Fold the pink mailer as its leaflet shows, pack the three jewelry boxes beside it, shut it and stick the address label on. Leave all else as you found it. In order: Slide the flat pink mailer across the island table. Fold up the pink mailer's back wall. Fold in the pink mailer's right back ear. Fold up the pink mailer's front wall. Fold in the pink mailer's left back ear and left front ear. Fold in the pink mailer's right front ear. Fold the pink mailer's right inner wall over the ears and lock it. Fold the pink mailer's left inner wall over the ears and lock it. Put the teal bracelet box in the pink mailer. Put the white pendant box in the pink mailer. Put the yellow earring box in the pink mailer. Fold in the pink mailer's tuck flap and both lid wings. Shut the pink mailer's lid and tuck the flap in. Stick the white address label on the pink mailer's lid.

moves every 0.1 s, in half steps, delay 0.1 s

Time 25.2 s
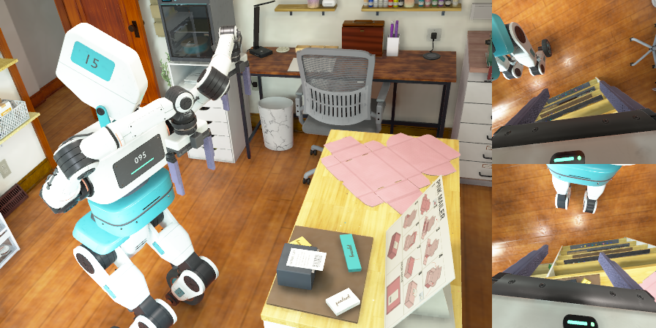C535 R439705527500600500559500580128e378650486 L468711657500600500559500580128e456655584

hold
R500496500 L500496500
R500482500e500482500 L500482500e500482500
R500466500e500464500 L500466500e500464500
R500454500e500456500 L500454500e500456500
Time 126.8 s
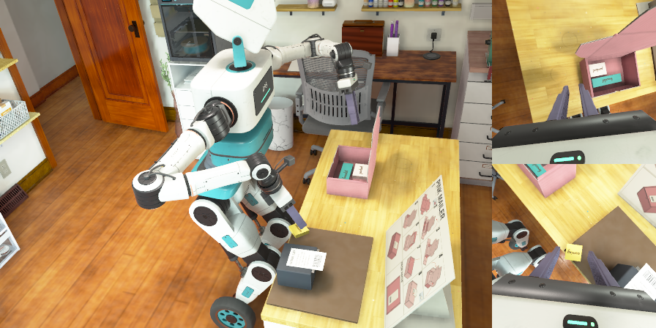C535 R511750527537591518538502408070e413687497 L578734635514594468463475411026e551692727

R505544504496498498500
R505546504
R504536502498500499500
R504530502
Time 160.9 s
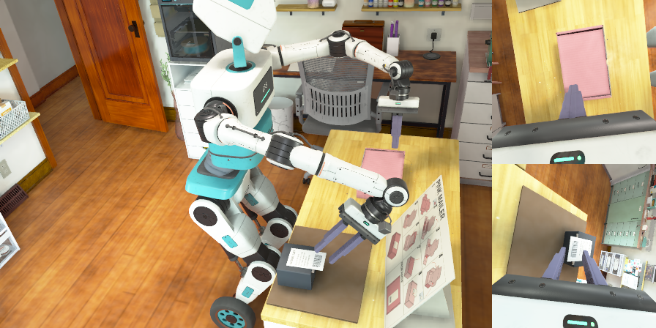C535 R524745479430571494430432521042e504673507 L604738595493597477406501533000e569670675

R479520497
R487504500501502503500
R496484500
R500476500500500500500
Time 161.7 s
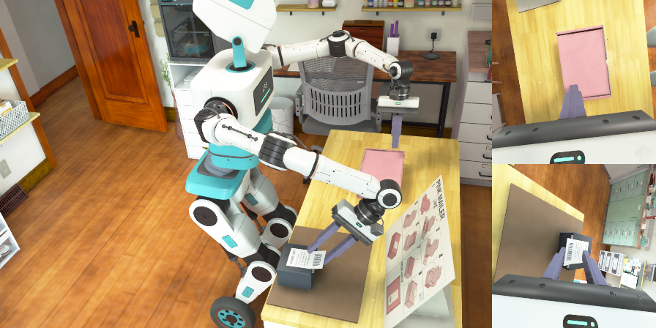C535 R520744479429571495430432522039e500671504 L604738595493597477406502533000e569670675

hold
hold
hold
hold
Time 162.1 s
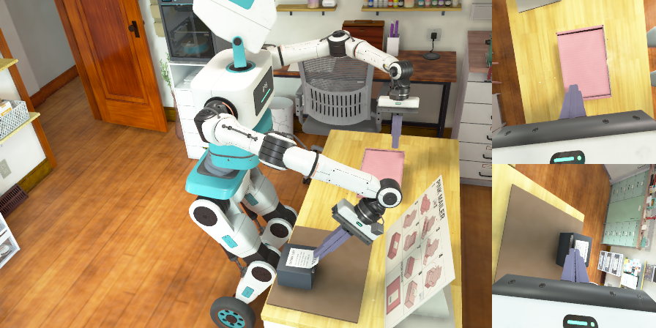C535 R520744479430571495430432521000e500670504 L604738595493597477406501533000e569670675

hold
R500472500
R502442501500500500500
R508430506501496498500
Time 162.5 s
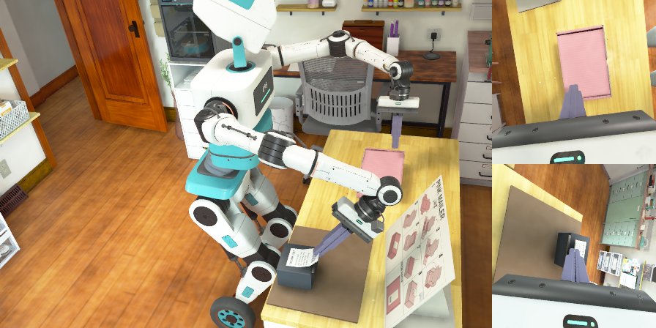C535 R520740479429571495430432521000e500669504 L604739595493597477406501533000e569670675

R510436511504490497500
R516450523506480492500e484452501
R521464534510472487500
R525474545513464486500
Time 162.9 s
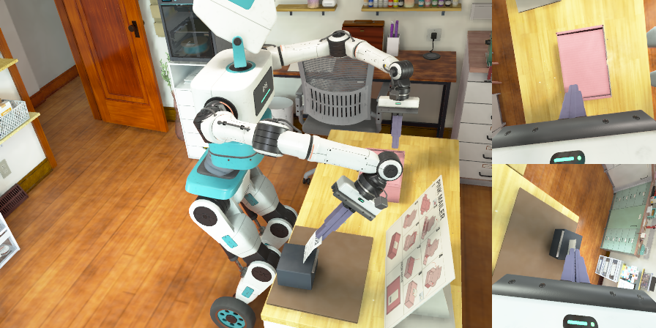C535 R523727483434574489425435511000e497660504 L604739595493597477406501533000e569670675

R530482549515456483500
R530486554516454481500
R529486556517456482500
R530490554517456484500
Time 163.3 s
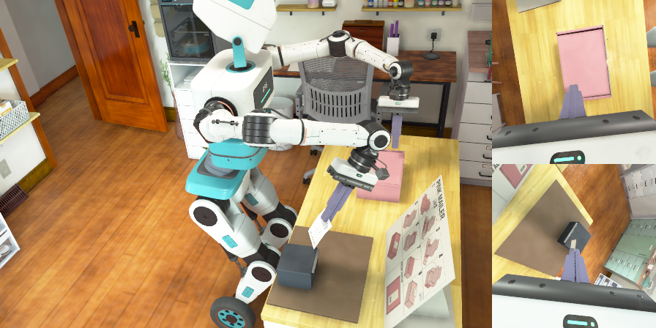C535 R529723494450584479419446478000e490652503 L604738595493597477406501533000e569670675

R531492552517454482500
R532494555516454481500
R531496557515454483500
R531496557515454483500e484488497
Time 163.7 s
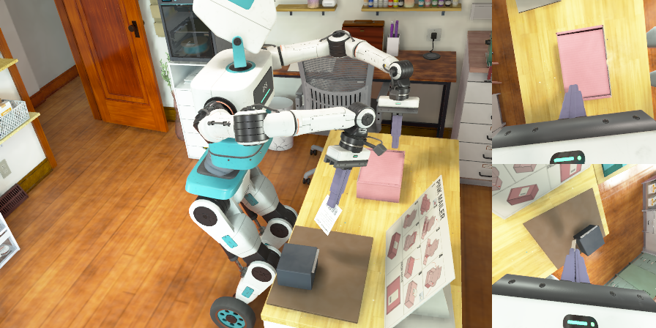C535 R535721504468591475425459448000e485649501 L604738595493597477406501533000e569670675

R532496555513454482500
R533496556510452483500
R534498558508452484500
R534500558503452484500
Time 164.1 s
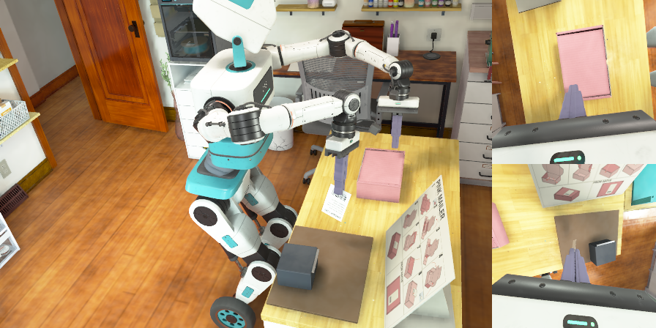C535 R543720518492597475448475419000e482647501 L604738595493597477406501533000e569670675

R535500556501452485500
R537500557499450484500
R539502558497450483500
R539502558494452484500e512492512
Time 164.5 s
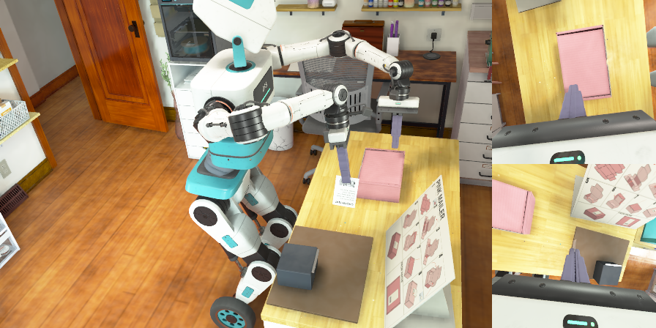C535 R551720531513596476479479405000e483647501 L604738595493597477406501533000e569670675

R540502556490452484500
R540504556486452482500
R540506556485454484500
R539506554484456483500
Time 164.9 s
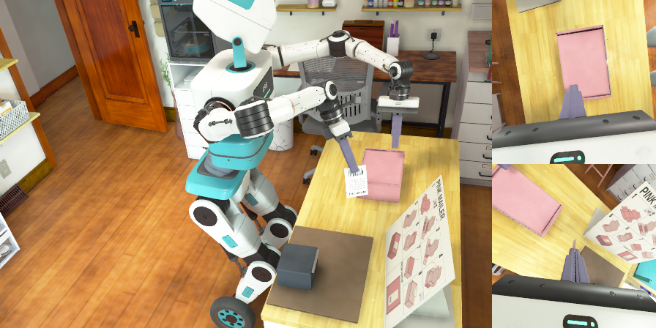C535 R560721544533591476511471405000e487645505 L604738595493597477406502533000e569670675

R539506554480456482500
R540508552478456481500e533492529
R540508552475458482500
R540508550475460482500
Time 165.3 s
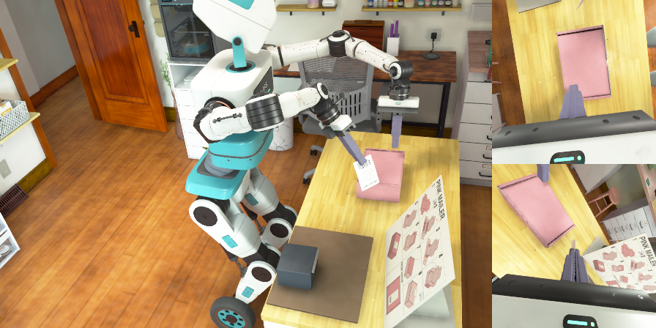C535 R568723555553581476536453419000e494644510 L604738595493597477406502533000e569670675

R540510550475460482500
R540508552474458479500
R538508551474458479500
R538508551475458482500e529508532
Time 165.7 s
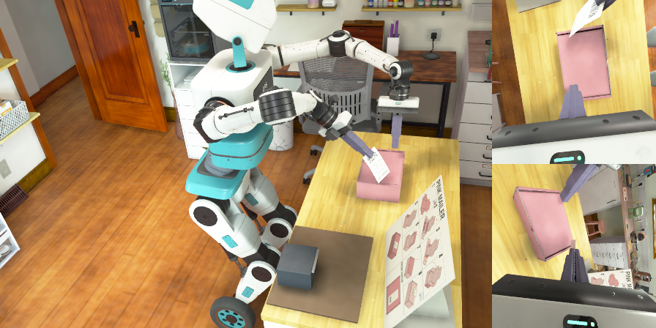C535 R577725567571568481549433444000e503645517 L604738595493597477406501533000e569670675

R540508552475458482500e528508531
R540506550474460479500e527514526
R538506547475462482500
R521504530485476489500
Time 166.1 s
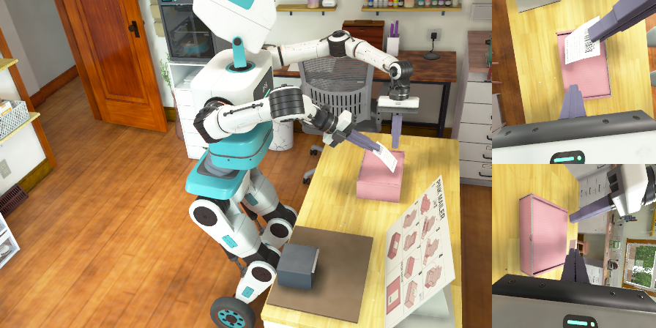C535 R586727578584554492551418475000e509647523 L604738595493597477406502533000e569670675

hold
R500500500
R501500498500500500500
R500504500
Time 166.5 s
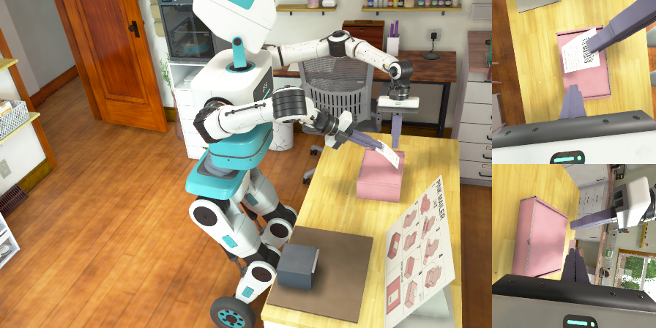C535 R587727580586551496550415482000e511649525 L604738595493597477406502533000e569670675

R495520502
R489538504
R487548505
R487548505e520532509
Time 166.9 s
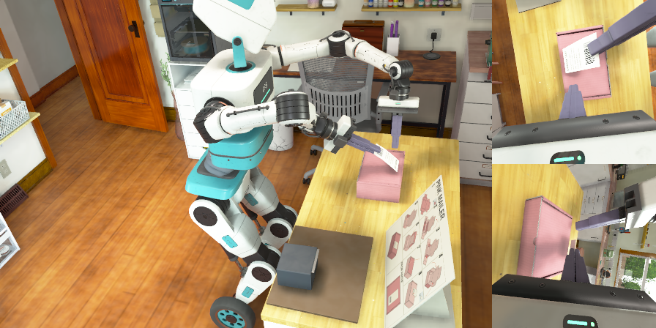C535 R586732581586551496550415482000e513652525 L604738595493597477406502533000e569670675

R486546507e519530511
R487544505e517532510
R489536504
R492528503
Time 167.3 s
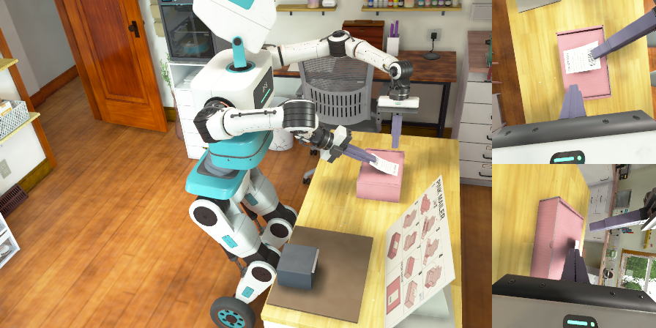C535 R583742582586551496550415482000e517659527 L604738595493597477406502533000e569670675

R496516503
hold
R500500500
hold
L498502495
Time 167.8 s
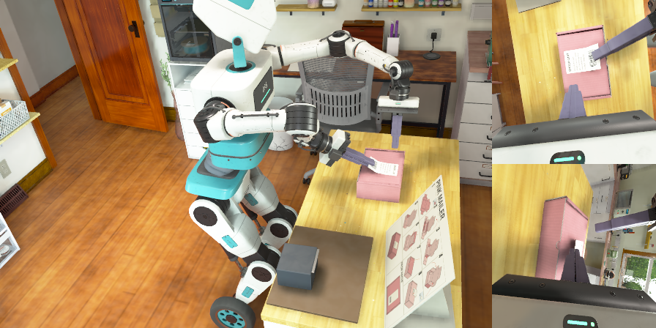C535 R582745582586551496550415482000e518663528 L604738595493597477406502533000e569670675

L488510461
L477518427500502500500
L472524418
L478526430
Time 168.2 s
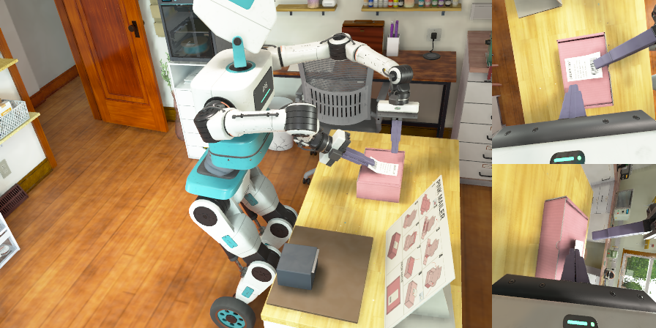C535 R582745582586551496550415482000e518663528 L602740587493597477406501533000e569671668

L487524456
L493526481
L500528496498502499500
L501526498
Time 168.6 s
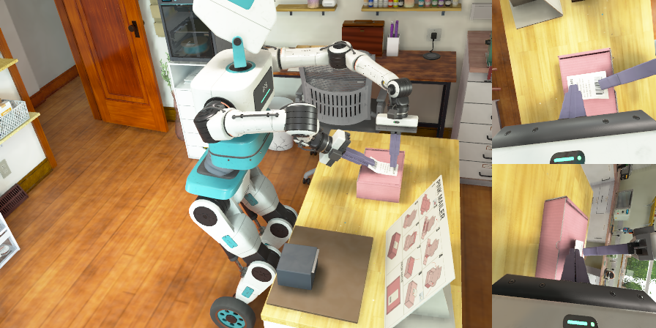C535 R582745582586551496550415482000e518662528 L598746577493597477406501534000e567675658

L500516500500500500500
hold
hold
R504494497500500500514
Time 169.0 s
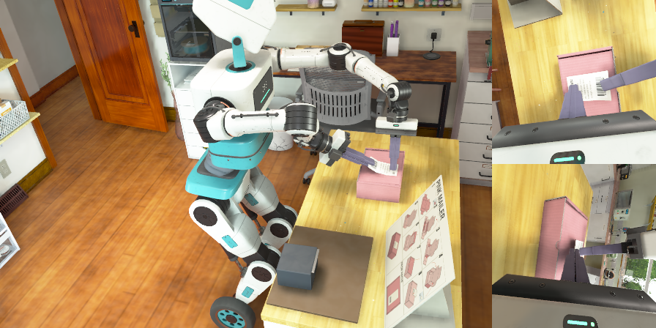C535 R582745582586551496550415482000e518663528 L598748577493597476406502534000e567676658

R504488497
R490482498
R471480500
R456472504
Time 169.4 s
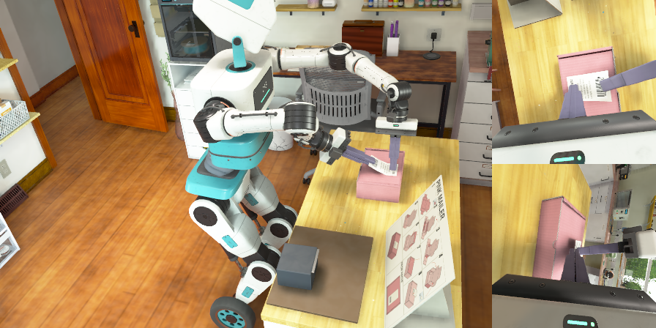C535 R582743582586551496549415482007e517661527 L598748576493597476406501534000e567676658

R459462503e486466496 L502506505500500500523
R464448501e479450497 L484480510
R466434502 L463454518
R475454501 L447462519
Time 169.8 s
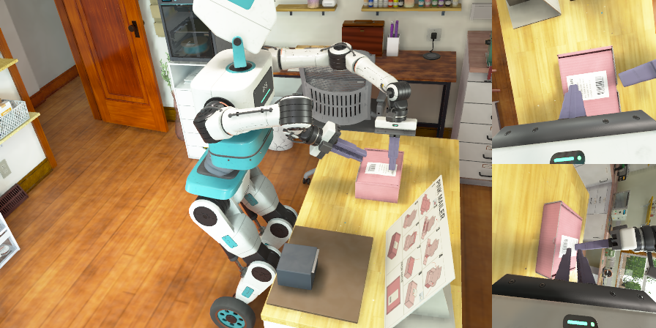C535 R574734582586551496550415482014e514654526 L597747577493597477406501534000e568675660

L444496520
L467522513
L488528506
L497532501
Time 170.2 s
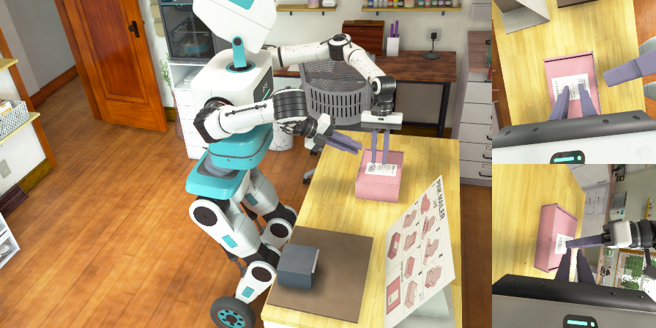C535 R570729582586551496550415482014e511650525 L587744581493597476406502534023e569671668

R500500500 L498530499
L500518500
hold
hold
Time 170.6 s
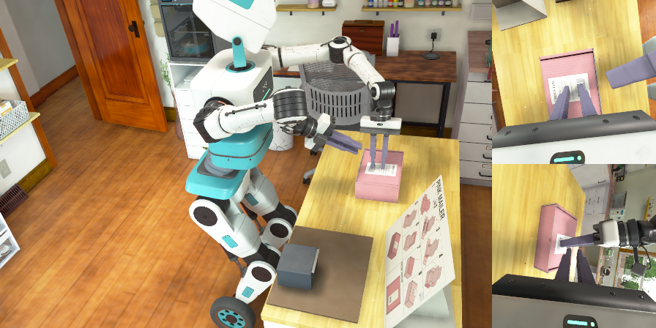C535 R570728583586551496549415482014e511649525 L586749581493597476406502534023e569674668

hold
hold
R498496495 L499472511
R496492485500500500540 L501438525502500501537
R490484471499502502540 L506424547
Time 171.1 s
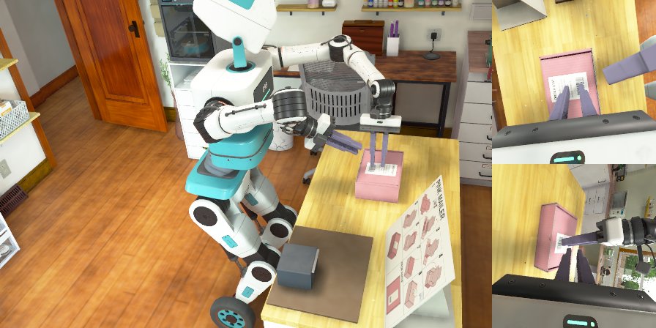C535 R570728582586551496550415482014e511649524 L586745583493597476406502534023e569673669

R483476457500502504540 L506438571e496464569
R482474449498504513536 L509450584e494470579
R482472445495508520500 L508456586
R481472447499504522500 L509456588
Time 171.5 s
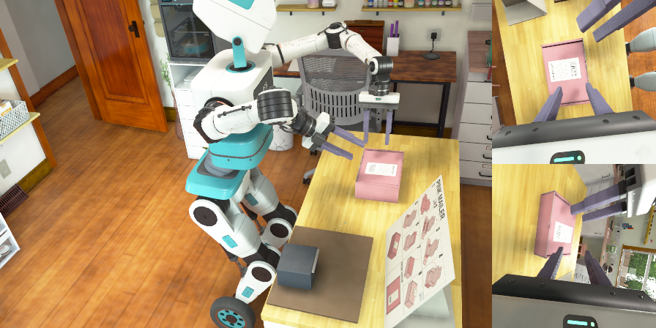C535 R567723572582556493555418482054e501644516 L588731598493597476406502534060e568665683

R483474452502500519500e414470457 L508462581
R488484470502498510500e445482476 L504476548
R496494489 L501492516
hold
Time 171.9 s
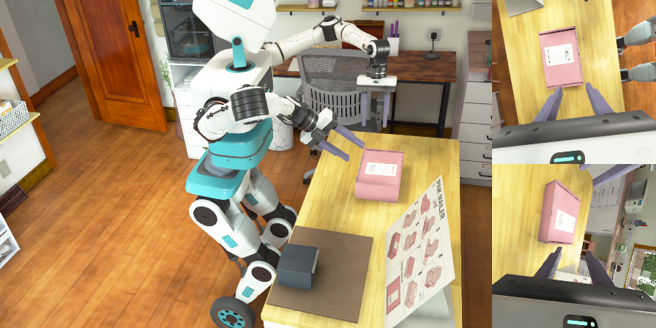C535 R563718564576565494563424481060e486637509 L589725612493597476406502534060e566663697

hold
hold
hold
hold
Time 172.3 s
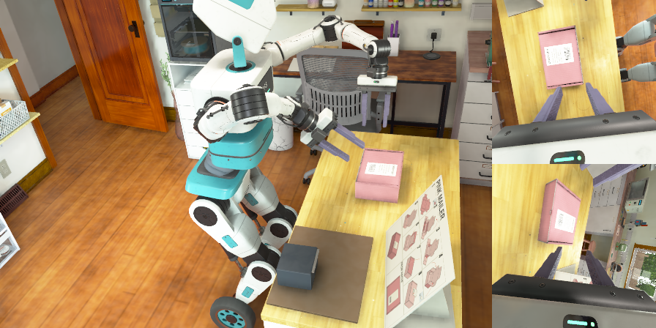C535 R564718564576565494563424481060e485637509 L589725612493597477406501534060e566663697

hold
hold
hold
hold
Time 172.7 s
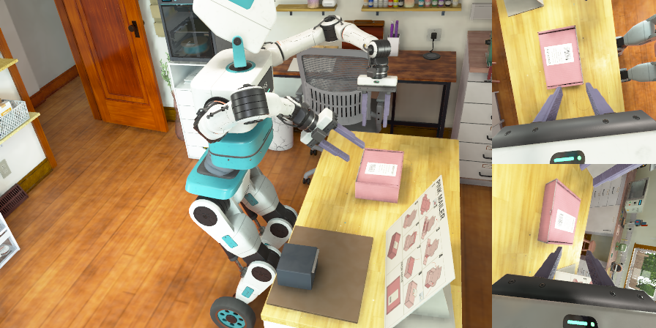C535 R564718564576565494563424481060e486637509 L589725612493597477406501534060e566663697

hold
hold
hold
hold
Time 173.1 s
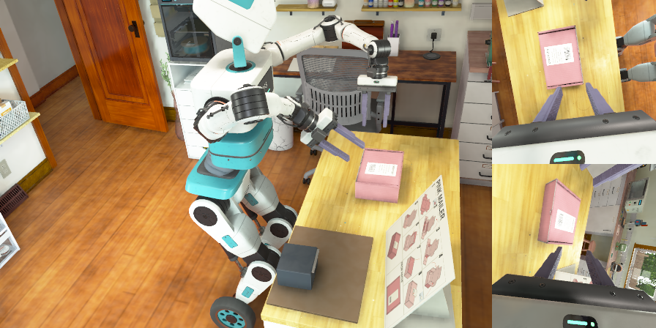C535 R564718564576565494563424481060e486637509 L589725612493597477406501534060e566663697

done
